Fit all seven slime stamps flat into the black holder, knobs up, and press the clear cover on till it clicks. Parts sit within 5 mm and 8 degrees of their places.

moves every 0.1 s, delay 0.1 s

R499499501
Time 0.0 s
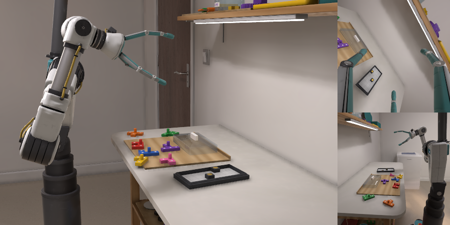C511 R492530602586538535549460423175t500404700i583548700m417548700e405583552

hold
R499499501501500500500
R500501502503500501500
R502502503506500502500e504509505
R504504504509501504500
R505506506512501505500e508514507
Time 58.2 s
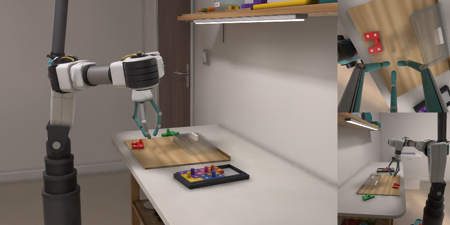C511 R478606673515599506580492440026t500480700i516509700m484510700e481533582

R479512545496504511500
R487516527497502506500
R494513511
R497506503
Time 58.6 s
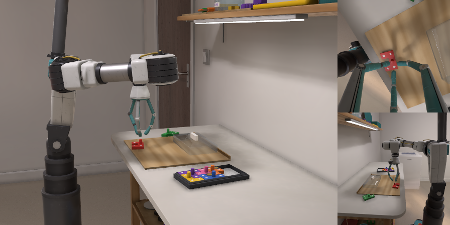C511 R470610690500600500577500436026t500480700i516509700m484510700e494534605

hold
hold
hold
R499505501
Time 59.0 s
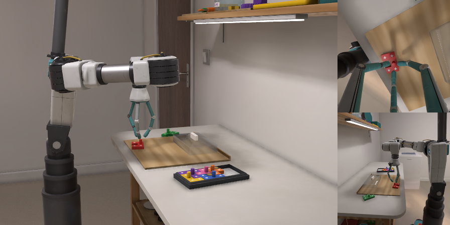C511 R469612690500600500577500436026t500480700i516509700m484510700e494535606

R499510501t500503500i498499500m502499500
R499514501t500504499i495497498m505497498
R500513502t500508497i489494496m511494496
R499510501t500502499i498499499m502498499
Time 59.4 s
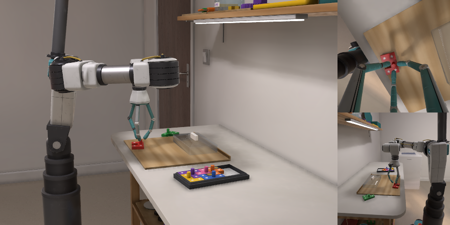C511 R469615690500600500577500436021t500483699i515508699m485509699e494537606

R499506501t500499501i503502501m497502501
Rt500497502i506503502m495503502
Ri503502501
hold
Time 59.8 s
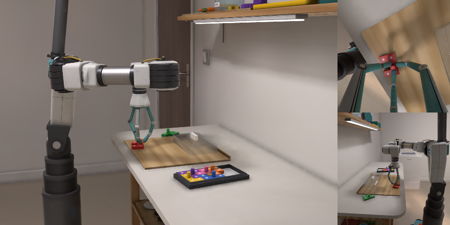C511 R469618690500600500577500436019t500484699i514508699m487508699e494539606

Rt500505500i497498500m503498500
hold
Rt500505500i497498500m504498500
Rt500505500i497498500m504498500
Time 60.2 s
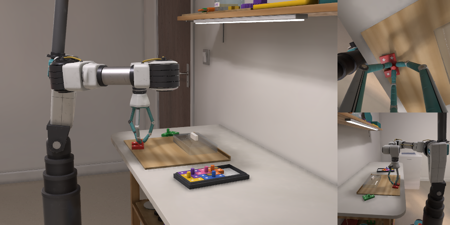C511 R469618691500600500577500436013t500488699i512507699m488507699e494539606

Rt500505500i497498500
Rt500500499i496498500m499500500
Rt500504498i496498498m505497498
Rt500509496i490494495m512493495
Rt500511496i489494495m514492494
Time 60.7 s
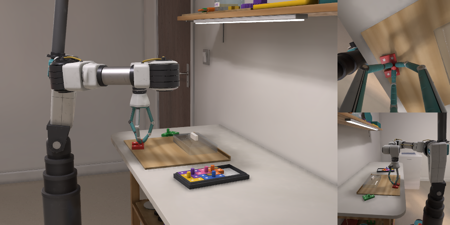C511 R469617691500600500577500436010t500490699i510506699m489506699e494539606

Rt500509497m512493495
hold
Rm512493495
Rt500509497i489493496m513492495
hold
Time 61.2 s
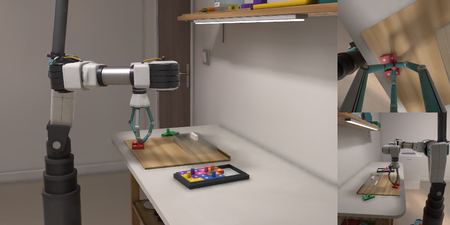C511 R469618691500600500577500436008t500491699i510506699m490506699e494539606

Ri488493495
Rt500510497i487493495m514492495
hold
Ri486493495m514492494
R499500501i486493494m515491493
Rt500511496
Ri485492494
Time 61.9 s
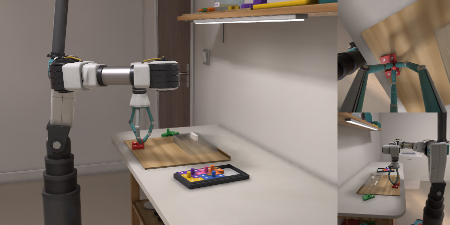C511 R469618690500600500577500436008t500492699i510506699m491506699e494539606

Rm516491493
hold
Ri484492494
R500498499500501501500t500512496i484491493m517490493
R504491494500502501500
R511484486500505500500
R525481471500511500500
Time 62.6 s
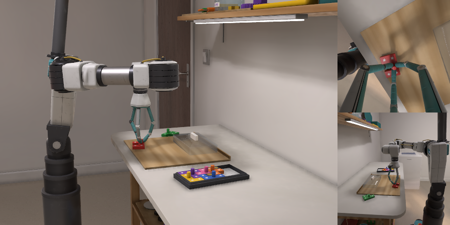C511 R470616689499600500576501435008t500492699i510505699m491506699e494539605

R538484456499517500500
R548487446499521500500e463496436
R551489442499522500500e460497439
R551490442500522499500e459498446
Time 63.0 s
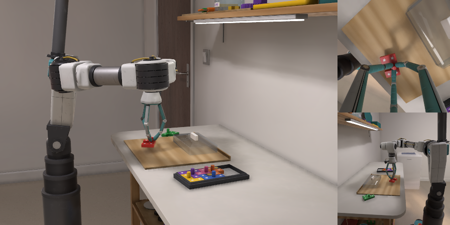C511 R484611674499600500562501421008t500492699i510505699m491506699e486537588

R551491442499522500500
R552491442499522499500
R552491442499522500500
R551492442499522499500
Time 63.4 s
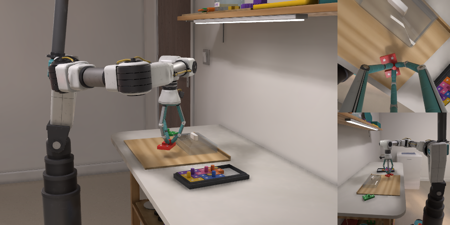C511 R502608654499600500539501408007t500492699i510505699m491506699e473536572

R551492442499522499500i483492493
R551492442499522499500e483498486
R552491442499522499500
R552492442499522499500
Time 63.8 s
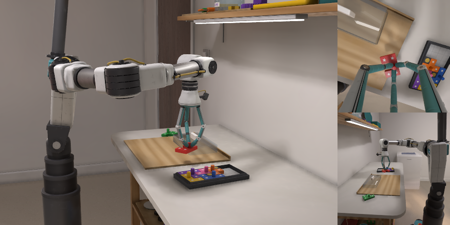C511 R520606633499600500513501401007t500492699i510506699m491506699e465537565

R551493442499522499500
R551495441499522499500
R551496442499522499500t500511496m518490492
R550502444499521499500
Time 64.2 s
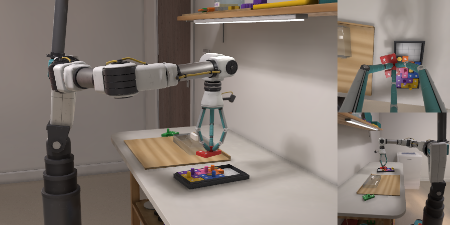C511 R539604612499600501487500401007t500492699i510506699m491506699e464537564

R546508449499520499500
R531519465499514499500
R515525483
R503520496
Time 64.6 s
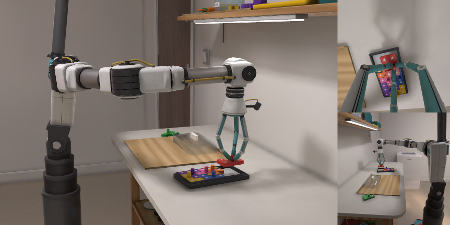C511 R553608596499600501466500406007t500492699i510506699m491506699e468538568

hold
hold
R498499502
hold
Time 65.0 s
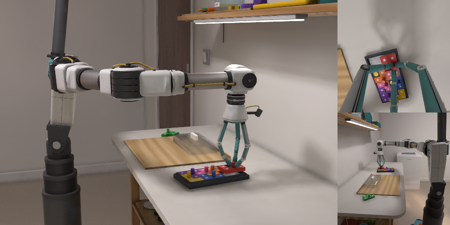C511 R554612596499600500465500406007t500492699i510506699m491506699e469540568

hold
R499500501
R499501502501500500500
R499503502
R499504502e503500502
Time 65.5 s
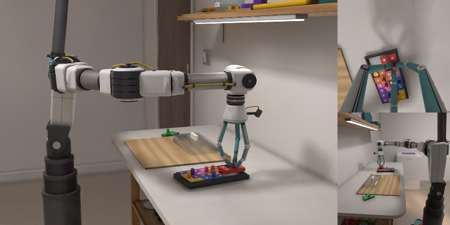C511 R554613596500600500465500406007t500492699i510506699m491506699e469540568

R499505501
R499505500
R499505500
R499505500
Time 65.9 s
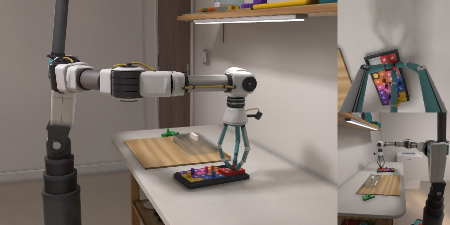C511 R554615596499600501465501406007t500492699i510506699m491506699e469540568

R499505500
R499505501
hold
R498500501
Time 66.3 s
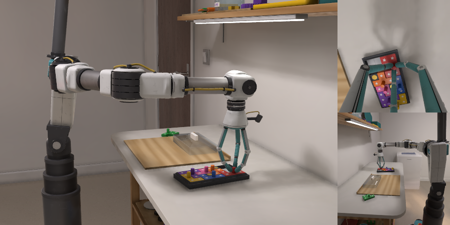C511 R554618596499600501465501406007t500492699i510506699m491506699e469541568

R499498501
hold
Rm519491492
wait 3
R498499501t500507498i488495496m512494495
Rt500502499i497499499m503498499
Rt500499500i501500500m499500500
Rt500498500i501501500m499501500
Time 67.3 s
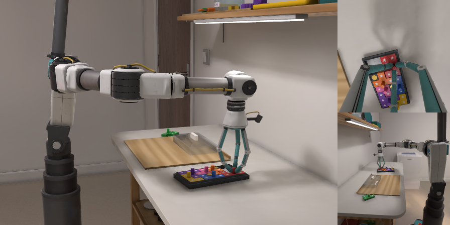C511 R554618596500600501465501406009t500491699i510506699m490507699e469541568

Rt500498500i501501500m498501500
Rt500498500i502501500m498501500
Rt500494500i504503500m496502500
Rt500494500i504502500
Ri502501500
Rt500498500
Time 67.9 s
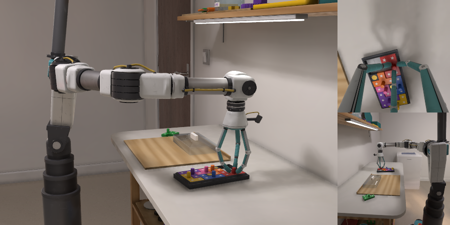C511 R554618596499600501465501406020t500484699i515509699m486509699e469541568

Rm499500500
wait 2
R499485501
R497473505499501499500
R489467522498501491500
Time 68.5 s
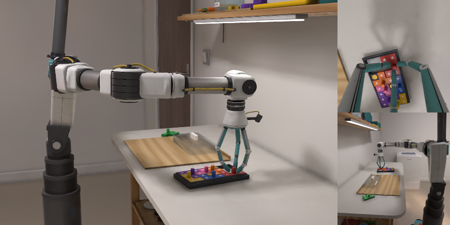C511 R554616596499600501465501406023t500482699i516509699m485509699e469541568

R480473543496501483500t500498500i501501500m499500500
R471480560496501476500
R468487569497501473500
R467493573500501474500
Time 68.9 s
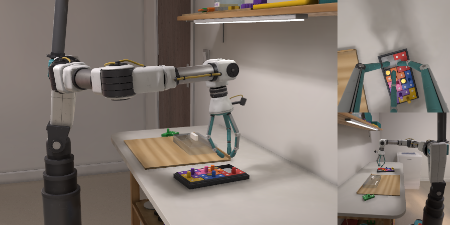C511 R549607610520598496464504407025t500481699i516510699m484509699e462538563

R467496574503500476500e492499495
R467497574506500480500
R468498573508500483500
R469499573509499488500
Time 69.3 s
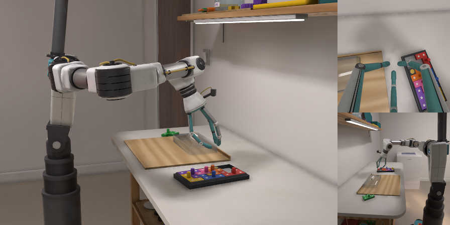C511 R540605635547588499466516407026t500481699i517510699m484509699e459537560

R471499573510499492500e526501520
R472499572511498497500e530499526
R472499572511498500500
R473499571511498502500
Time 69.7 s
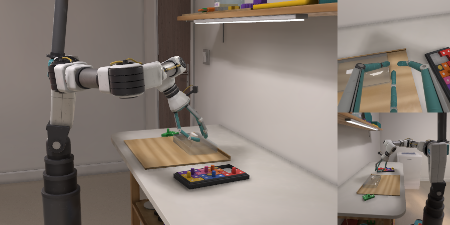C511 R530605661555583509469530410026t500481699i517510699m484509699e468537567

R472498572510498503500
R473499572509498505500e536502544
R473498572509498507500e534501547
R474498572507499510500e534500554
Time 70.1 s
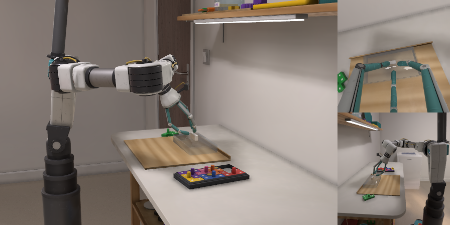C511 R521605686551584520470539413026t500481699i517510699m484509699e481538581

R475498573504499513500e533501559
R475499574500499517500e532501569
R476499575497499520500
R476500575493500521500
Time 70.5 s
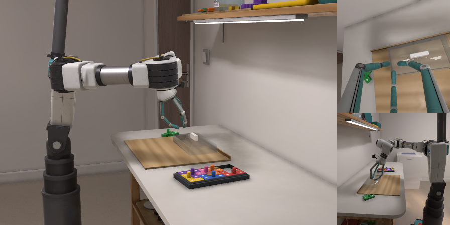C511 R512605712536590524464537414026t500481699i517510699m484509699e493537603

R477500576489501522500
R477503575486501522500
R478507572484501521500
R483515554487501516500
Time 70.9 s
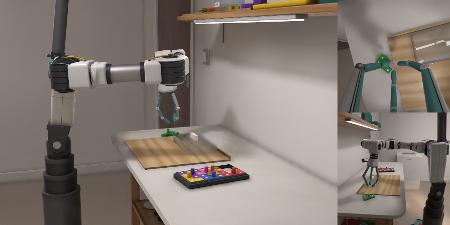C511 R502607737511599510456514411026t500481699i517510699m484509699e500538636

R489521532492501509500
R495519512497500503500
hold
hold
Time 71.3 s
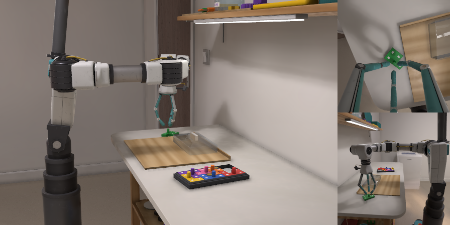C511 R498613747499600500455499411026t500481699i517510699m484509699e499542658

hold
hold
R499505500
R500511500t500502500i498499500m502499500
